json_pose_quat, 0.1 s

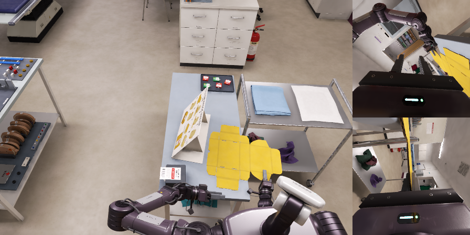R 560 -273 823, 96 -28 0, 0 0 100, 3. L 366 48 972, -8 -98 -19, 66 8 -75, 40. Base. Camera -214 333 2181, 68 -7 -73, -9 -100 1
{"right": {"position": [0.560, -0.273, 0.823], "rotation": [0.566, 0.563, 0.426, 0.425], "gripper": 0.003}, "left": {"position": [0.366, 0.048, 0.972], "rotation": [0.196, 0.298, 0.710, -0.607], "gripper": 0.040}, "base": [0.000, 0.000, 0.000]}

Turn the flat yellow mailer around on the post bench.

{"right": {"position": [0.559, -0.274, 0.834], "rotation": [0.571, 0.555, 0.438, 0.418], "gripper": 0.000}, "left": {"position": [0.366, 0.050, 0.969], "rotation": [0.198, 0.277, 0.714, -0.611]}}
